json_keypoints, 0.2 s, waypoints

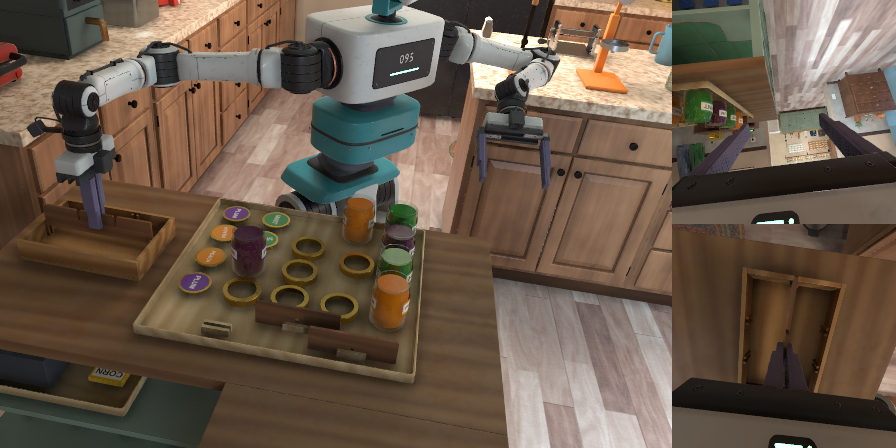R 4 -716 964, 0 0 -100, -61 80 0, 4. L 477 35 1049, 60 -64 -47, 73 68 0, 128. Base. Camera 1033 -1052 1636, -60 59 -54, 66 74 8
{"right": {"points": [4.3, -716.2, 1083.9, 11.6, -725.7, 963.9, -3.0, -706.5, 963.9]}, "left": {"points": [404.9, 112.8, 1105.1, 531.2, 86.1, 1048.5, 423.3, -15.2, 1049.0]}, "base": [0.0, 0.0, 0.000]}

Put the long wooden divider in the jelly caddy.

{"right": {"points": [3.5, -715.9, 1078.9, 9.9, -724.6, 959.0, -2.5, -708.4, 958.9]}, "left": {"points": [404.4, 113.1, 1105.5, 530.8, 86.5, 1048.9, 422.9, -14.8, 1049.3]}}
